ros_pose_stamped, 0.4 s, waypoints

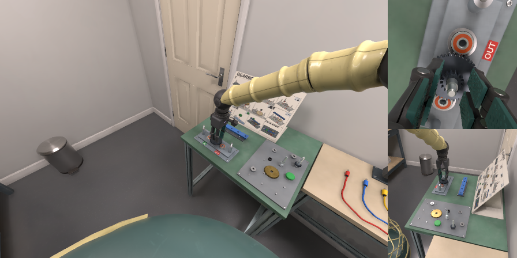R 624 298 68, 0 2 -100, -99 10 0, 32. Camera 115 51 641, 57 45 -69, 63 -78 0
pose: {position: {x: 0.6244, y: 0.2984, z: 0.0675}, orientation: {x: -0.671, y: 0.742, z: 0.006, w: 0.006}}
gripper: {position: 0.0318}

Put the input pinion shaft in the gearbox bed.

pose: {position: {x: 0.6250, y: 0.2974, z: 0.0892}, orientation: {x: -0.671, y: 0.742, z: 0.002, w: 0.006}}
